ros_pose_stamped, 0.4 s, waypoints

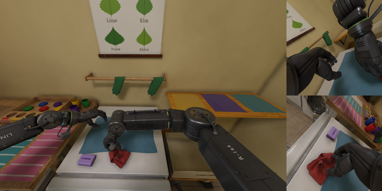R 410 143 185, -6 -28 -96, 23 93 -29, 37, tips 12 15 104, 18 64 105, 4 64 105, -11 64 102, -24 66 92. L 498 222 281, 27 -32 -91, -59 69 -42, 29, tips 12 -19 105, 18 -60 106, 3 -60 105, -10 -61 102, -24 -62 92. Base. Head 0 32. Camera 144 3 668, 85 0 -53, 0 -100 0
right_pose: {position: {x: 0.4105, y: 0.1429, z: 0.1848}, orientation: {x: -0.118, y: -0.982, z: 0.147, w: 0.015}}
right_gripper: {position: 0.0370}
right_thumb: {thumb_x: 0.0122, thumb_y: 0.0147, thumb_z: 0.1045}
right_index: {index_x: 0.0176, index_y: 0.0642, index_z: 0.1053}
right_middle: {middle_x: 0.0036, middle_y: 0.0643, middle_z: 0.1054}
right_ring: {ring_x: -0.0106, ring_y: 0.0645, ring_z: 0.1023}
right_little: {little_x: -0.0236, little_y: 0.0665, little_z: 0.0919}
left_pose: {position: {x: 0.4976, y: 0.2221, z: 0.2814}, orientation: {x: -0.336, y: 0.917, z: -0.202, w: 0.071}}
left_gripper: {position: 0.0286}
left_thumb: {thumb_x: 0.0123, thumb_y: -0.0187, thumb_z: 0.1047}
left_index: {index_x: 0.0176, index_y: -0.0597, index_z: 0.1055}
left_middle: {middle_x: 0.0034, middle_y: -0.0601, middle_z: 0.1055}
left_ring: {ring_x: -0.0104, ring_y: -0.0606, ring_z: 0.1023}
left_little: {little_x: -0.0236, little_y: -0.0623, little_z: 0.0919}
base: {forward: 0.0000, left: 0.0000, turn_left: 0.000}
head: {pan: 0.001, tilt: 0.551}

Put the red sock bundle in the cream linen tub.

right_pose: {position: {x: 0.4103, y: 0.1437, z: 0.1966}, orientation: {x: -0.118, y: -0.984, z: 0.132, w: 0.015}}
right_gripper: {position: 0.0398}
right_thumb: {thumb_x: 0.0123, thumb_y: 0.0129, thumb_z: 0.1045}
right_index: {index_x: 0.0175, index_y: 0.0658, index_z: 0.1053}
right_middle: {middle_x: 0.0036, middle_y: 0.0659, middle_z: 0.1054}
right_ring: {ring_x: -0.0106, ring_y: 0.0661, ring_z: 0.1023}
right_little: {little_x: -0.0235, little_y: 0.0680, little_z: 0.0919}
left_pose: {position: {x: 0.4976, y: 0.2221, z: 0.2813}, orientation: {x: -0.336, y: 0.917, z: -0.201, w: 0.072}}
left_gripper: {position: 0.0291}
left_thumb: {thumb_x: 0.0124, thumb_y: -0.0184, thumb_z: 0.1047}
left_index: {index_x: 0.0176, index_y: -0.0599, index_z: 0.1055}
left_middle: {middle_x: 0.0035, middle_y: -0.0597, middle_z: 0.1055}
left_ring: {ring_x: -0.0104, ring_y: -0.0605, ring_z: 0.1023}
left_little: {little_x: -0.0236, little_y: -0.0622, little_z: 0.0919}
